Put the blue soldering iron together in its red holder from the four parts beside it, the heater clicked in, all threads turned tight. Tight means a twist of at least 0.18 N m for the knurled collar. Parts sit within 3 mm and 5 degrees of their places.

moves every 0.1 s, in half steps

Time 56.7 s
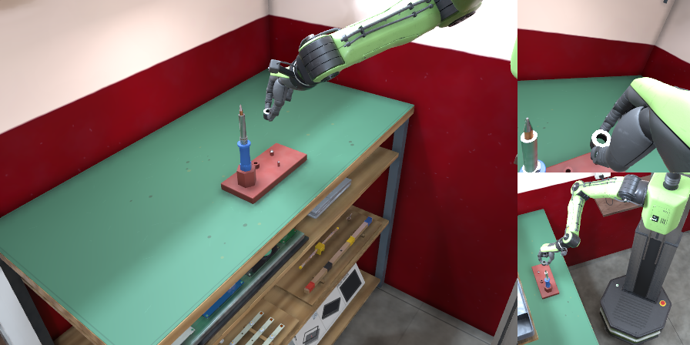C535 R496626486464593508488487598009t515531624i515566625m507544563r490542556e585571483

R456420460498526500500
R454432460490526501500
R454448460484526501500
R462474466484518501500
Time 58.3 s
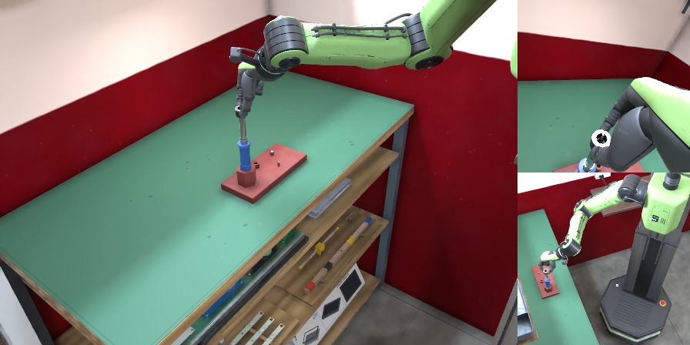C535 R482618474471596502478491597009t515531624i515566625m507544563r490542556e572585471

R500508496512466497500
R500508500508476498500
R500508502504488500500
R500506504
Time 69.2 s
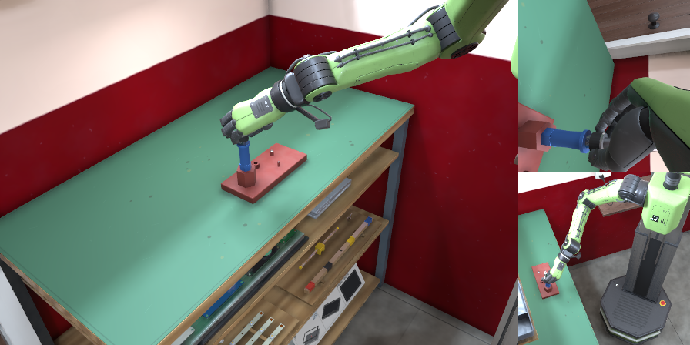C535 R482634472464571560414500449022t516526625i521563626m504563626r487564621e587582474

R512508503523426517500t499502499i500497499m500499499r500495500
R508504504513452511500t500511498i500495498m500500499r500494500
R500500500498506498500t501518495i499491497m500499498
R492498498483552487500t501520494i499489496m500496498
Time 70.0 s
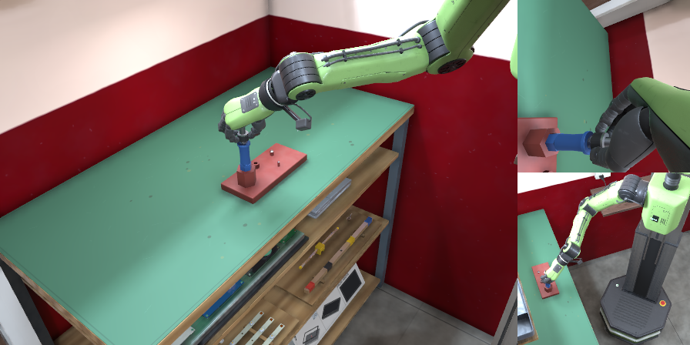C535 R482635473496585553400499495018t515529624i521562625m504563625r487557621e581587469

R492494508456596502500
R497496510458598510500
R499496512463596518500
R503496512467594524500t501511497i500493498m500497499
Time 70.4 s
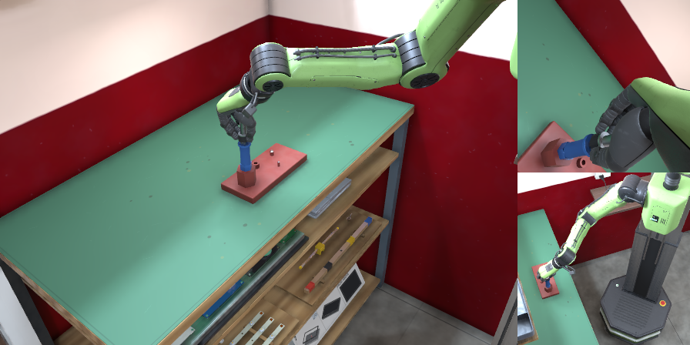C535 R481635473514597518423500563018t515529624i521562625m504563625r487557621e568591462

R504496508471588529500t500502500i500499500m500499500
R506498506478580533500t500499500i500501500m500501500r500501500
R508498506482566537500t501497500i500503500m500502500r500503500
R508498504488550533500t501496500i500504500m500504500r500505500
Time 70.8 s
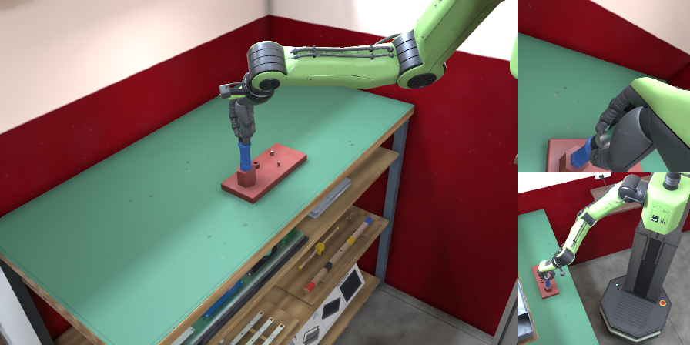C535 R482634474493600498468500595023t515527624i521564626m504565625r487559621e567591462

R504498502493526518500t501496500i500506500m500505500r500508500
Ri499505500r500510500
R500500500t500499500i500503500
hold
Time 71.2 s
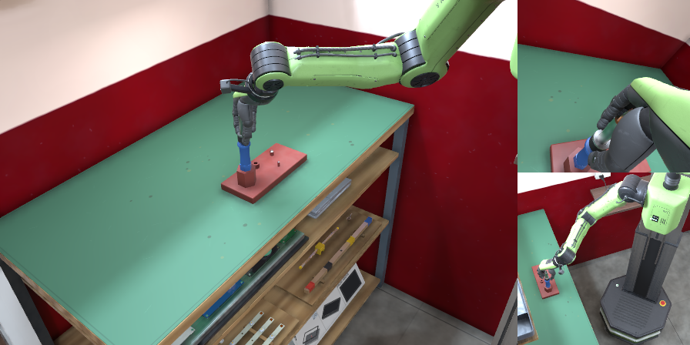C535 R482634474488599497475500597031t515524624i521570626m504569625r487569621e568591463

R498500500504490492500
R496500498509468478500
R494500496514448467500
R494500494520432465500
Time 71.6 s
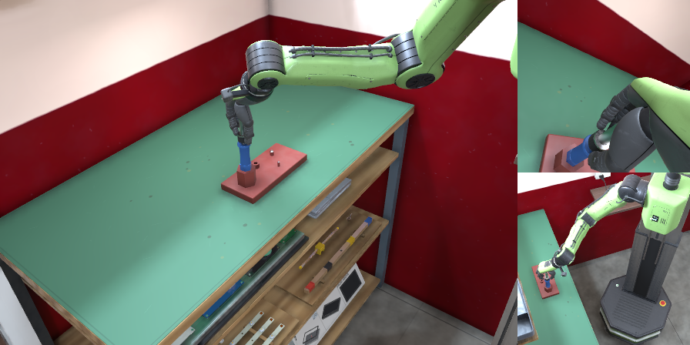C535 R482634474503600502454499589031t515524624i521570626m504569625r487570621e566591462

R496502494524420467500
R498502492529412473500
R499502490533406478500
R503502490539402482500
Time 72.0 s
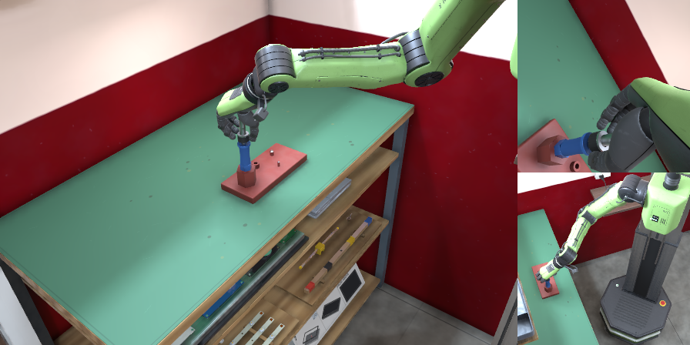C535 R482634473512593536406500533031t515524624i521570626m504569625r487570621e570591463

R505504490544402490500t500506500i500494500m500496500r500496500
R507506490542404498500
R512506491540408506500i500494500m500496500r500496500
R514506495537412512500t500499500i500494500m500495500r500496500
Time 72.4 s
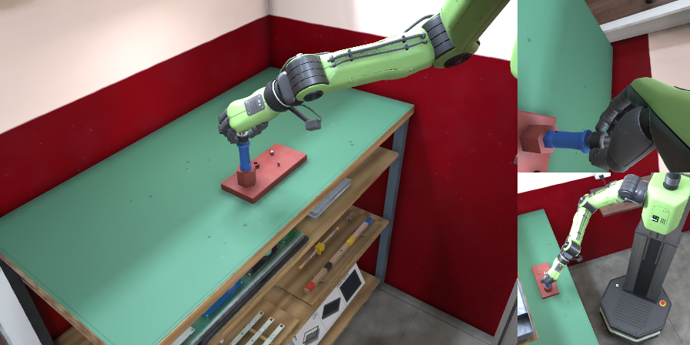C535 R482635473482578560404500471022t516528625i521565626m504566625r487566621e584585471

R512508499531418514500i500499500r500496500
R510508503523428517500m500498500r500496500
R508504504513454511500t500509498i500496498m500501499r500494500
R500500500498506498500t501516496i499491497m501500499
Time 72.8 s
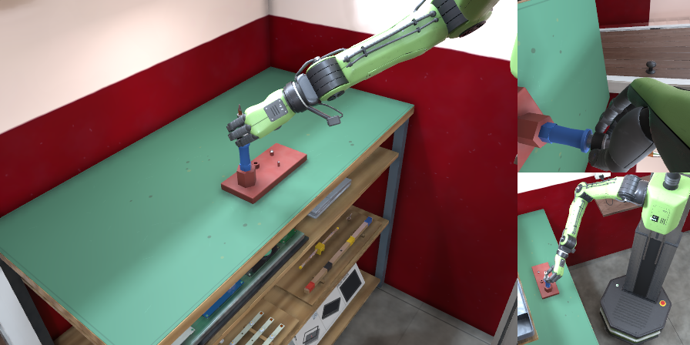C535 R483635473445564554430501429021t516528624i521563626m504564625r487560621e590574480

R494498498483550487500t501521494i499488496m501497499
R490494497473574483500
R486494501467584486500t502517495m500495499
R486494505461588490500i499487496m500495498
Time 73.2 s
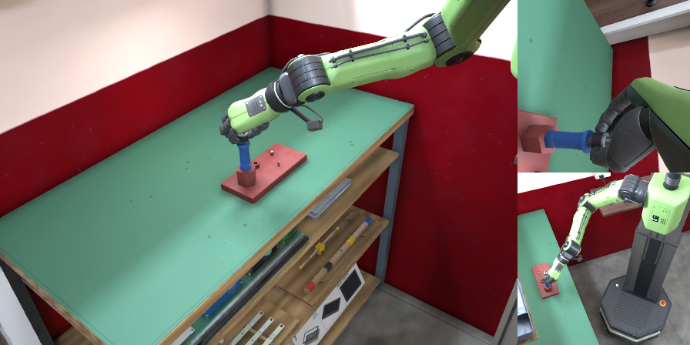C535 R482635473486580558403499477019t515529624i521563625m504564625r487558621e584585471

R490494506458592494500t502517495
R492494508456598502500i499488496
R495494510458598510500
R499494512463596518500
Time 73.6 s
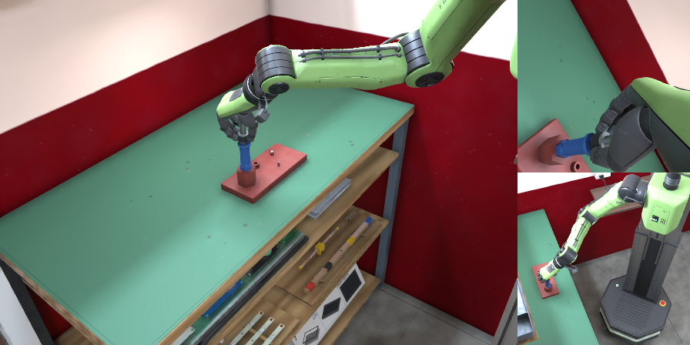C535 R481635473515595527412500548018t515529624i521562625m504564624r487558621e571591463

R502496510467594524500
R504496508471588527500
R506496508478578533500t502511497i500493498m500498499
R508498506482566537500t501502500i500499500m500499500
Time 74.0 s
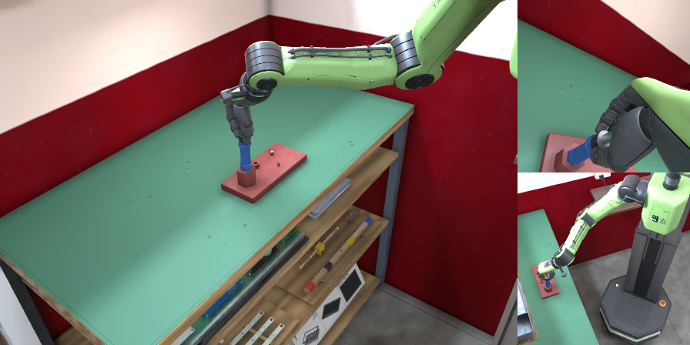C535 R482635474500600501458500591018t515529624i521562625m504564624r487558621e566591461

R506498504489540527500t500499500i500501500m500501500r500501500
R500498500502494496500t500497500i500503500m500502500r500503500
R494500498513456471500t500496500i500504500m500504500r500505500
R492500494518434465500t500496500i500504500m500505500r500505500
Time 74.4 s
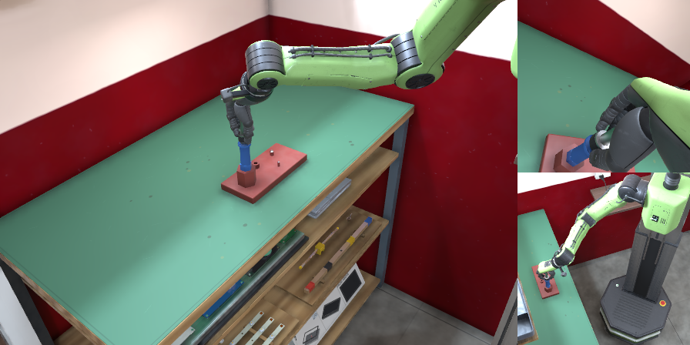C535 R482635474506600504448500586025t515526624i521566626m504567625r487561621e566591462

R496500492524420469500i500504500m500503500r500507500
R498500492529410473500r500508500
R502502492535406476500
R503504490539402484500m500501501
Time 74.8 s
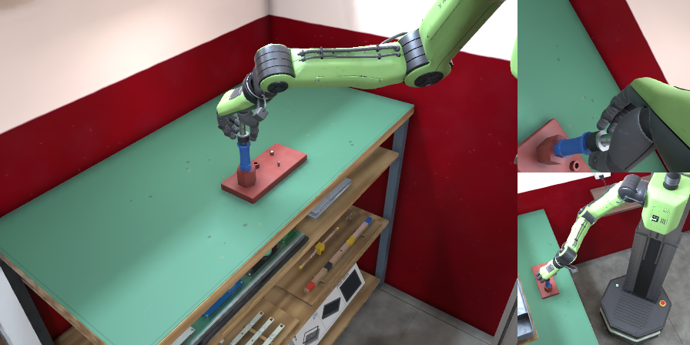C535 R482634474514594531409500542030t515524624i521569626m504569625r487569621e570591463

R505506490542402490500t500506500i500494500m500496501r500496500
R507506490544404498500r500496500
R512506491542408506500i500494500m500495500r500496500
R514506495537412512500t500499500i500496500m500494500r500496500
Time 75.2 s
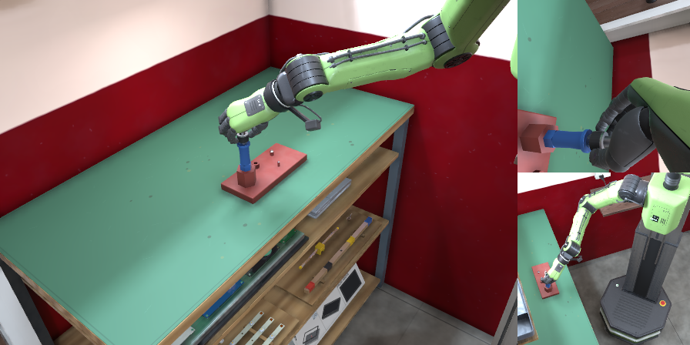C535 R482635473476576561407500463022t515528625i521565626m504565625r487566621e584585471

R514506499529418517500t500499500i500498500m500495500r500496500
R512506501523428517500t500501499i500497499m500499499r500495500
R508504502515454511500t500510498i500495498m500500499r500494500
R500500500498506498500t501517496i500491498m500499499
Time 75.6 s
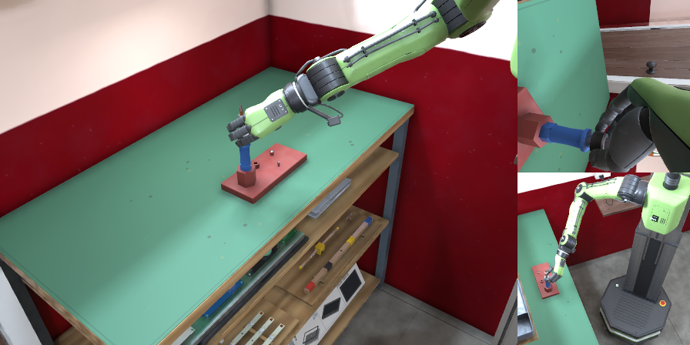C535 R483635473445564554430501428021t515527624i521563626m504563625r487559621e591574480

R492498498483550487500t501517496i500491498m500497499
R488496499475574483500t501514497
R488496501467584486500t502514496i499489496m500496498r500499500
R488496503461590490500t502516495i499488496m501495498
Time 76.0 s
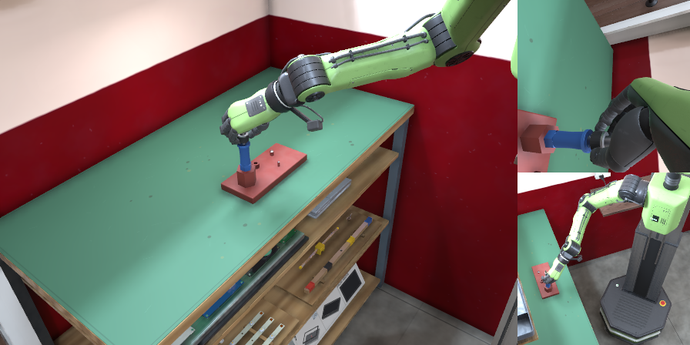C535 R482635473486580558403499477019t514529624i521563626m504562625r487557621e584585471

R490494506458592494500t502518495i499487496
R493494510456596502500t503519494
R495494510458598510500
R499494510461598518500
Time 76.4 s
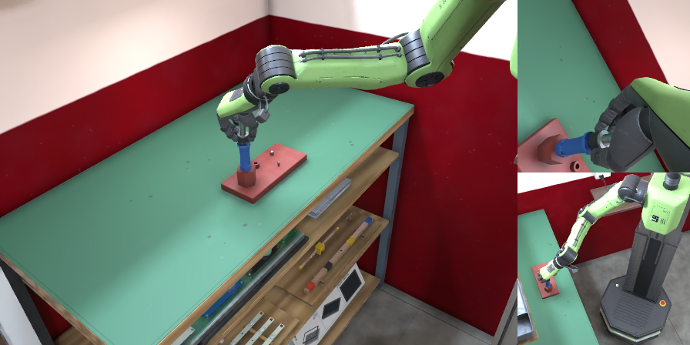C535 R482635473514594532408500540019t514529624i522563626m504562625r487557621e571591463

R501496510467594524500t502511497i499492497m500497499
R502496508471588529500t500501500i500498500m500499500
R504496506478580533500t500498500i500501500m500501500r500501500
R508498506482568537500t501497500i500502500m500503500r500503500
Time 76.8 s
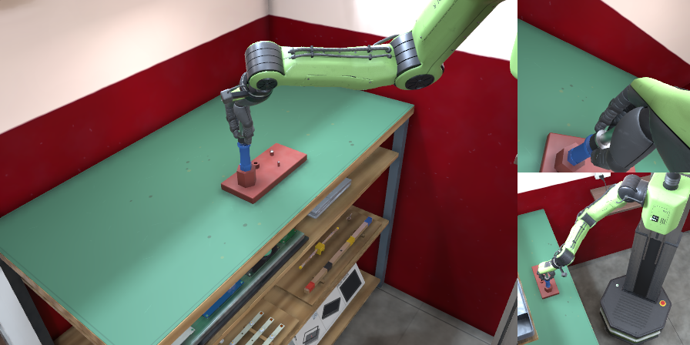C535 R482635473500600500458500591021t513528624i522564626m504564625r487557621e566591461

R508498506488550533500t501496500i500504500m500504500r500505500
R504500504493524518500t501495500i500507499m500506500r500509500
Rt501497500m500504500r500511500
R500500500500500500500t501499500i499503499
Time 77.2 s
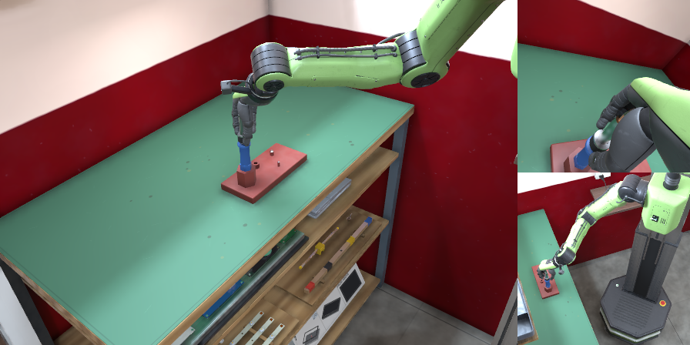C535 R482635474488599497474500597031t514523624i522570626m504569625r487566621e568591463

Ri499500500
R500500500504492494500
R496500498509470478500
R494498496514448465500m500501501
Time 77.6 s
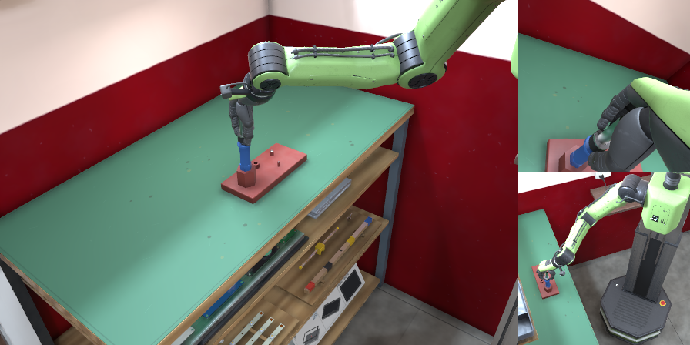C535 R482635474500600500459499591031t515524624i521570626m504569625r487570621e567591462

R492500494520432465500
R496502494524422469500
R500502492529412473500
R501502490535406476500
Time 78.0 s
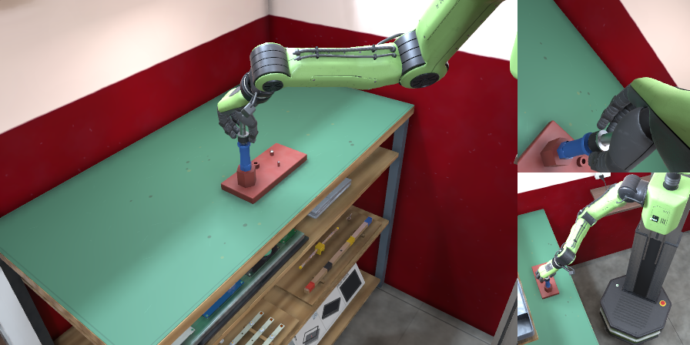C535 R482635474515595526413500550031t515524624i521570626m504570626r487570621e568591462

R501502490539402482500
R505504490542404490500t500505500i500494500m500494500r500496500
R507506490542404498500
R512506491540408506500i500494500m500494500r500496500
